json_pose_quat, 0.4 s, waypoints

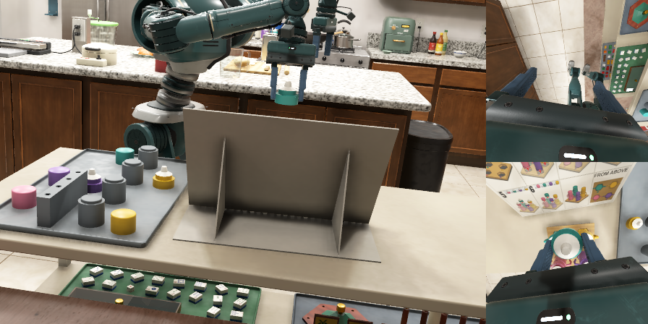R 535 -376 267, 12 -24 -96, -88 -47 1, 53. L 372 282 309, 0 0 -100, 0 -100 0, 110. Base. Camera 1040 -1583 494, -43 85 -29, 88 47 8
{"right": {"position": [0.535, -0.376, 0.267], "rotation": [0.073, 0.849, -0.511, 0.113], "gripper": 0.053}, "left": {"position": [0.372, 0.282, 0.309], "rotation": [0.000, -1.000, 0.000, 0.000], "gripper": 0.110}, "base": [0.000, 0.000, 0.000]}

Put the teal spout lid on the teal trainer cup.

{"right": {"position": [0.575, -0.326, 0.230], "rotation": [0.072, 0.850, -0.508, 0.118], "gripper": 0.044}, "left": {"position": [0.372, 0.282, 0.310]}}
